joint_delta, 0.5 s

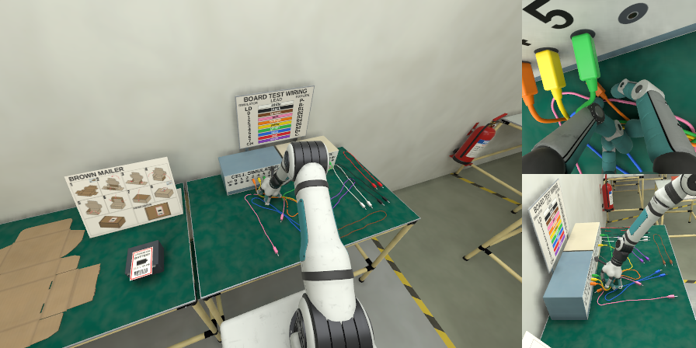R joints 15 60 85 57 20 94, 746 -110 866, 45 18 -87, -83 -28 -49, 39, tips 0 28 100, 18 -6 146, 16 22 109, -16 22 108, -14 -6 146. Torso joints 780. Base. Camera 21 158 1732, 69 -24 -68, -32 -95 0

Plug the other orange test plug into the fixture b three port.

R496501503499493499501t500500500i500500500m500500500r501500500l486502504 B500500500
